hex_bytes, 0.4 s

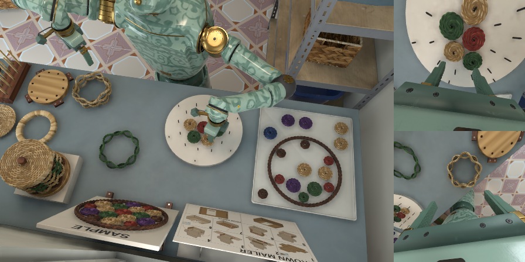R -452 860 697, 0 100 -1, -75 1 66, 110. L 60 1054 454, 0 100 0, 49 0 87, 63. Base. Camera 1140, -1 92 40, 100 1 0

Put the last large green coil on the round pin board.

80080080080080080000031F7D88077F87FB687608800800800
